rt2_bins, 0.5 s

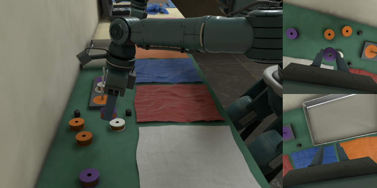R 477 -280 113, 25 0 -97, 1 -100 0, 40. L 537 294 82, 25 0 -97, 0 -100 0, 39. Base. Camera 476 939 449, -3 -89 -45, -100 4 -1

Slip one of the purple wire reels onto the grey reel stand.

0 128 128 128 128 128 128 162 136 58 142 127 128 120 184 128 128 128
